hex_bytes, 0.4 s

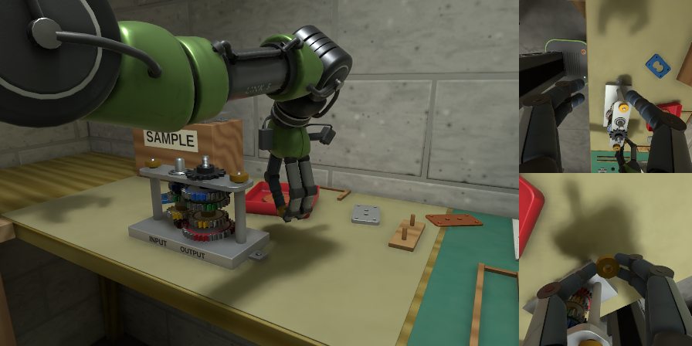R 41 211 562, 0 100 0, 45 0 -89, 23, tips 0 -19 143, 12 21 146, -12 21 146. L -318 48 661, 0 100 0, 57 0 82, 59, tips 0 39 146, 12 -38 147, -12 -38 147. Base. Camera 286, 0 26 97, 100 2 0

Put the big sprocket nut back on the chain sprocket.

6716B74608027F6584F02800800800800800800800800800800800800800800800876800800800800800800800800800800800800
